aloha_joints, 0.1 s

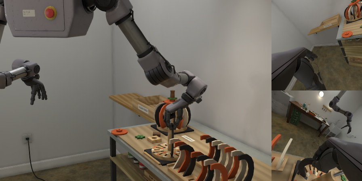R joints 12 29 65 63 -105 -121, 340 -414 187, -7 6 -100, -36 93 8, 1, tips 15 38 124, 21 56 125, 5 54 125, -12 43 55, -28 40 51. L joints -20 14 117 8 -59 7, 372 324 259, 0 0 -100, -100 0 0, 96, tips 15 12 123, 26 -105 124, 5 -106 125, -16 -106 122, -40 -102 103. Torso joints 789. Base. Camera -1172 -693 697, 93 28 -21, 29 -96 0
[-0.354, 0.237, 2.041, 0.148, -1.033, 0.124, 1.00, 0.015, 0.012, 0.123, 0.026, -0.105, 0.124, 0.005, -0.106, 0.125, -0.016, -0.106, 0.122, -0.040, -0.102, 0.103, 0.208, 0.510, 1.141, 1.096, -1.840, -2.107, 0.01, 0.015, 0.038, 0.124, 0.021, 0.056, 0.125, 0.005, 0.054, 0.125, -0.012, 0.043, 0.055, -0.028, 0.040, 0.051, 0.789, 0.000, 0.000, 0.000]

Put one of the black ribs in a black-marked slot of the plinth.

[-0.354, 0.237, 2.041, 0.148, -1.033, 0.124, 1.00, 0.015, 0.012, 0.123, 0.026, -0.105, 0.124, 0.005, -0.106, 0.125, -0.016, -0.106, 0.122, -0.040, -0.102, 0.103, 0.218, 0.502, 1.114, 1.083, -1.831, -2.125, 0.00, 0.019, 0.072, 0.107, 0.019, 0.037, 0.116, 0.005, 0.034, 0.113, -0.012, 0.043, 0.055, -0.028, 0.040, 0.051, 0.789, 0.000, 0.000, 0.000]
